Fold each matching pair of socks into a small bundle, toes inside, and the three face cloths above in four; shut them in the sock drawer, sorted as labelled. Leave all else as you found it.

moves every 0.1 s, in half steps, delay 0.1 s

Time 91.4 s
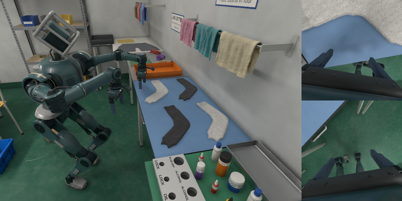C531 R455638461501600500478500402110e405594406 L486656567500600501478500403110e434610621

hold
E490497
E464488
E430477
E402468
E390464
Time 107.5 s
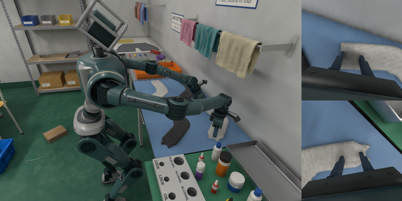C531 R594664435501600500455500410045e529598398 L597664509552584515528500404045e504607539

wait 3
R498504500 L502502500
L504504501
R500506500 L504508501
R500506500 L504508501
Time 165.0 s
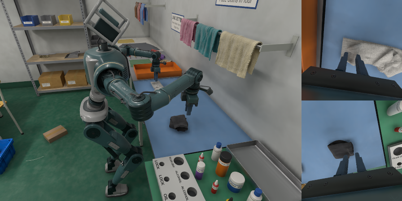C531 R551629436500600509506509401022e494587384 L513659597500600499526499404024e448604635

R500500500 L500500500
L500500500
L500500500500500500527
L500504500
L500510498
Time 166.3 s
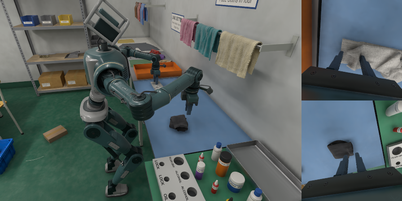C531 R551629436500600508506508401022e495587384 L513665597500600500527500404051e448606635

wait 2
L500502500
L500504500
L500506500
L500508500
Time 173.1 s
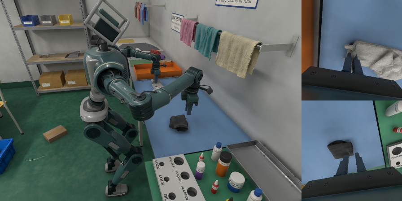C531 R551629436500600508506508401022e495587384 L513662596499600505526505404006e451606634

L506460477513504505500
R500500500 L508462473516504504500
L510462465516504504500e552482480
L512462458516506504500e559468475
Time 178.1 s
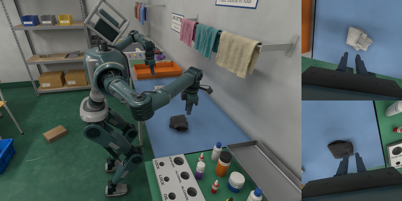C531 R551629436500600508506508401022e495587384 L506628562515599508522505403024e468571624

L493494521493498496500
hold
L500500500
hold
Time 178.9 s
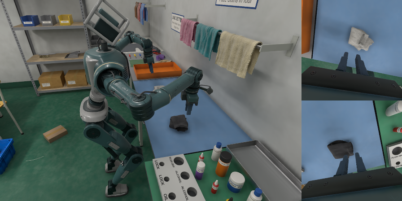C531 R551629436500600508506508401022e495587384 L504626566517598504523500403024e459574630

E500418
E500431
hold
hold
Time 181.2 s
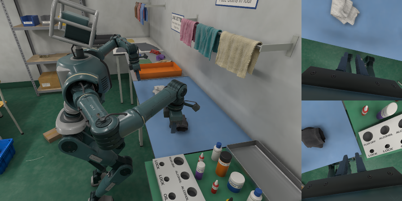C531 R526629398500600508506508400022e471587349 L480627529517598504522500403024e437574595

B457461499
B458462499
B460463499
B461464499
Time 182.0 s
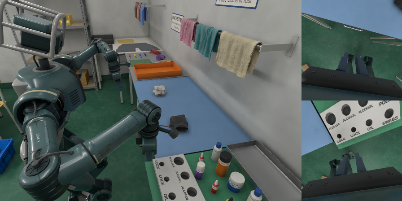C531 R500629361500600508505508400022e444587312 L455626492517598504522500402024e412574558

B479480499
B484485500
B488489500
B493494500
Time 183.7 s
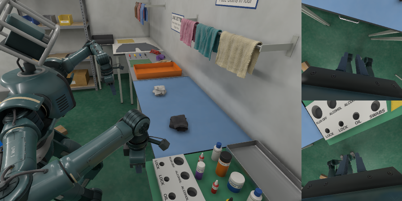C531 R493629350500600508505508400022e436587299 L448626481517598504522500402024e403574545

hold
hold
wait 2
L504504502502506501521
L507508504502512501500
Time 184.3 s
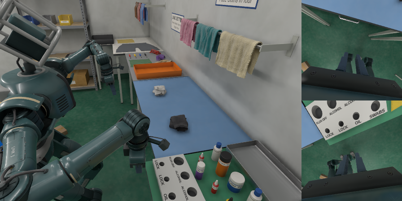C531 R493629350500600508505508400022e436587299 L448626481517598504522500402024e403574545

L510510507504518500500
L511512508504522500500
L513516509506528501500
L517520511508532502500
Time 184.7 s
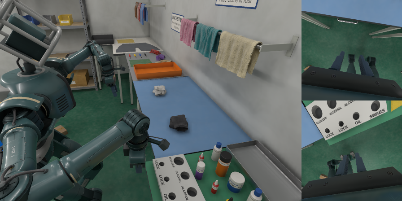C531 R492629350500600508505508400022e436587299 L450628482517598504510502401045e404575546

L518520514508534502500
L518520514508536502500
L518520514508536502500
L519522512508536502500
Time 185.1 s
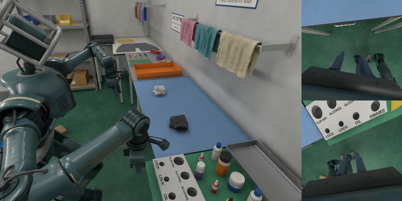C531 R493629350500600508505508400022e436587299 L454633485517598506482509402045e405578546

L519522512509536500500
L519522512509536500500e503502499
L518520514508536502500
L520520513508536502500
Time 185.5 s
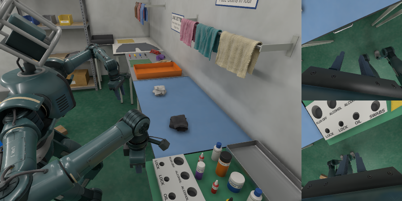C531 R493629350500600508505508400022e436587299 L457637487517598507460513409045e405579546

L519522512508536502500
L518522514508536502500
L518520514509536500500
L517518511507534499500
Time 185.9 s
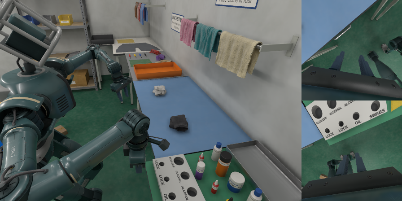C531 R493629350500600508505508400022e436587299 L461642490518598508438517424045e406581546

L515516510506530501500
L513514509506524501500
L511512508504520500500
L507510504502514501500
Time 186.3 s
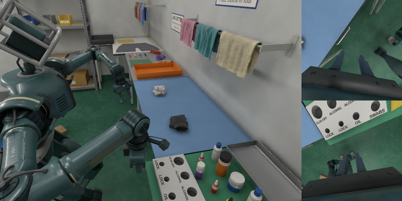C531 R493629350500600508505508400022e436587299 L464645492519598509423520440045e406582546

L504506502502508501500
L502502501
hold
hold
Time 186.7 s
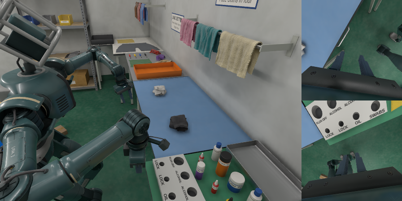C531 R493629350500600508505508400022e436587299 L465647493519598509419521446045e407583546

hold
L500506500503502495500
L499516502506506489500
L501528503508510484500
L503534504511512479500e494510503
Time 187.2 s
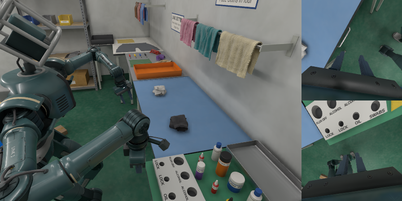C531 R493629350500600508505508400022e436587299 L465649493524596511418526449045e406584546

L502542505515514476500
L503546506516514474500
L503550506517514473500
L505552507515516472500
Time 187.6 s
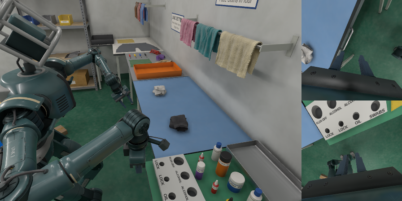C531 R492629350500600508505508400022e436587299 L466658494542589517420545460045e405587547

L507552508515516472500
L509554509515516472500
L521556511513514471500
L533556515511514470500
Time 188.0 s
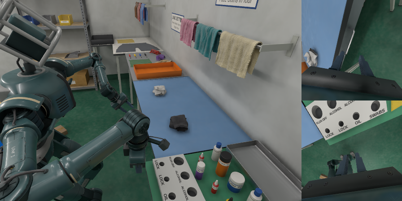C531 R493629350500600508505508400022e436587299 L467669496561577520427564475045e404596547

L543554518509512471500e506536492
L549550519508512472500e511534488
L546540515507510479500
L536532514504506484500
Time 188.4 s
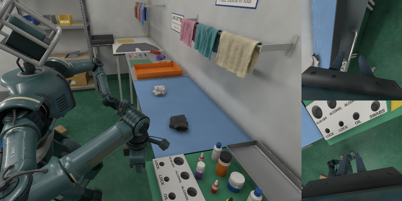C531 R493629350500600508505508400022e436587299 L476680499576562518440579485045e405604546

L521516507
L508504502502502496500
L500498500
L499500502500500500500
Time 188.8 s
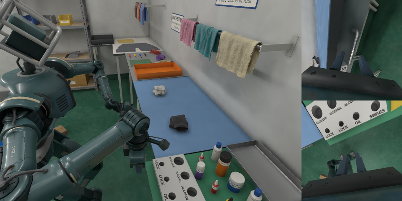C531 R493629350500600508505508400022e436587299 L480683500580557517444582488045e406608544

L502500501500500500497
L506504501
L511508501500500500497
L516514504
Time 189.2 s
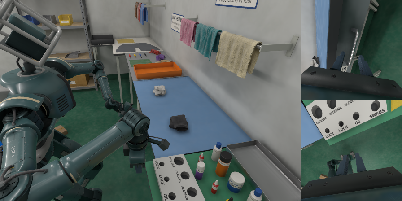C531 R492629350500600508505508400022e436587299 L480684501580557517444582488039e406608544

L520516504500498500497
L525518504
L525518504500500500497
L522518505
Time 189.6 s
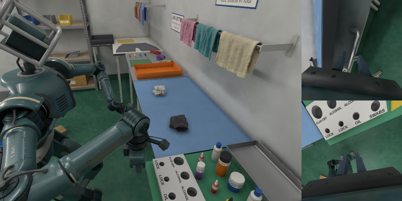C531 R493629350500600508505508400022e436587299 L485687502580557518444582488033e409610542

L522518505500500500497
L519516503
L514512503
hold
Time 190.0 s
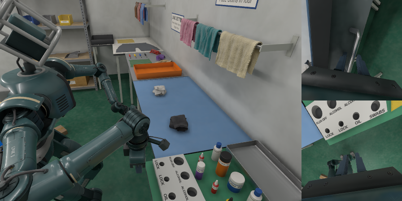C531 R493629350500600508505508400022e436587299 L489691502580557518444582488030e411612540

L503500499
L501500498
hold
L500500500499500502470
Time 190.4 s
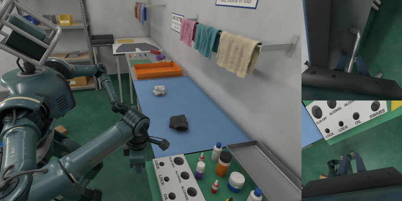C531 R493629350500600508505508400022e436587299 L490691503580557518444582488030e411612540

hold
L500500500500500500500
hold
hold
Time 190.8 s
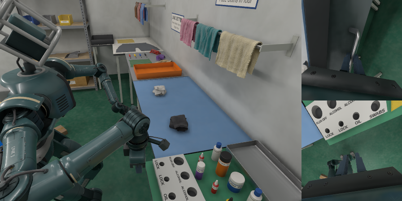C531 R493629350500600508505508400022e436587299 L490691503580558518444582487012e411612540

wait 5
L497498501
L492498498
L481498497
L471498494
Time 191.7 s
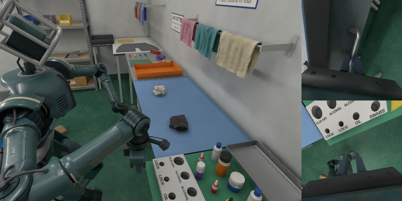C531 R493629350500600508505508400022e436587299 L490691503580558518444582488012e411612540

L457498491
L446498487
L439498486
L437498487
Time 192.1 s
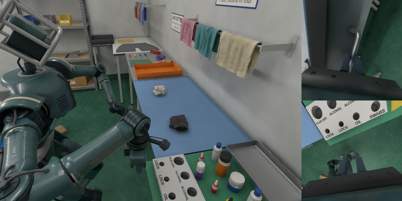C531 R493629350500600508505508400022e436587299 L485691501580557518444582488012e409613541

L435500486
L435500486
L435500486
L433500485
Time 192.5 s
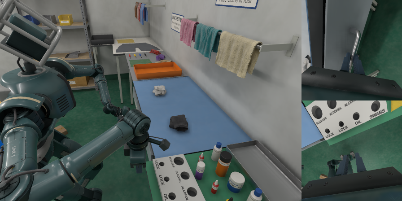C531 R493629350500600508505508400022e436587299 L475691499580557518445582488012e405614543

L433500485
L433500485
L433500485
L433500485
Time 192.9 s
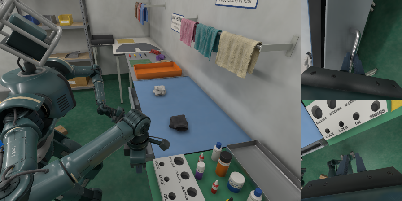C531 R493629350500600508505508400022e436587299 L466691497581556518445583488012e401616545

L433500485
L433502485
L435502486
L435502486
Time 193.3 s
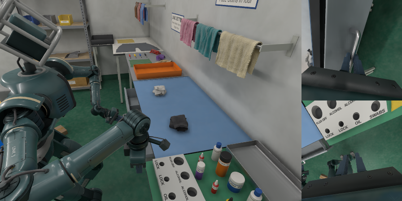C531 R493629350500600508505508400022e436587299 L456691495581556518445583488012e396618546

L439502486
L446502487
L452502488
L455502490
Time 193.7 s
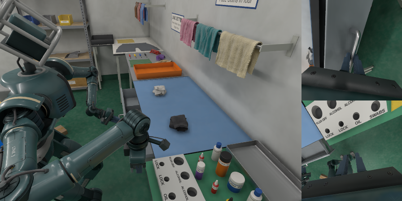C531 R493629350500600508505508400022e436587299 L448691494581556518445583488012e393620546

L462502491
hold
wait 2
L476502494
L471502494
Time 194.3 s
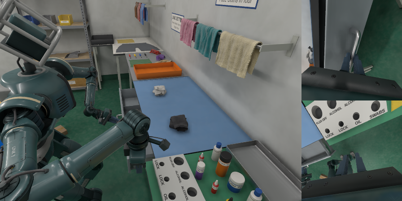C531 R493629350500600508505508400022e436587299 L446691493581556518445583488012e392620546

L468502492
L466502491e481508501
L466502491e480508503
L466502491e483508502
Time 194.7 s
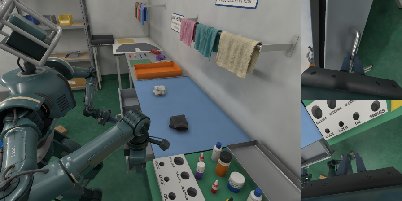C531 R493629350500600508505508400022e436587299 L445691493581556518445583488012e391621546

L466502491e486506502
L466502491e486506502
L466502491
L466502491
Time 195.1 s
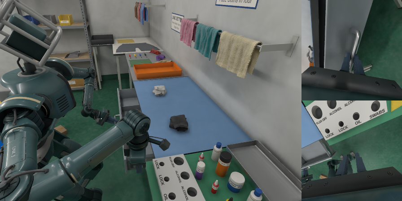C531 R493629350500600508505508400022e436587299 L442691492581556518445583488012e388622546

L466502491
L466500491
L466500491
L466500491
